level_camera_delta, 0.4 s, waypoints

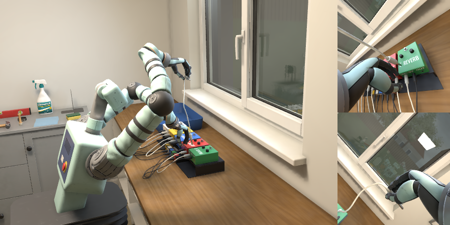R 56 309 1574, 41 90 18, 82 -45 37, 7, tips 13 29 105, 19 48 105, 6 49 106. L 34 649 1649, 0 100 0, -68 0 -73, 20, tips 13 -23 104, 20 -55 106, 6 -55 105. Base. Camera 804, -2 29 96, 100 5 0

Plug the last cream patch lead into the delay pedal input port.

R500500502500500500493t502520492i499493498m498491496 L500500502500500500501t500500500i500500500m500500500 B476476447
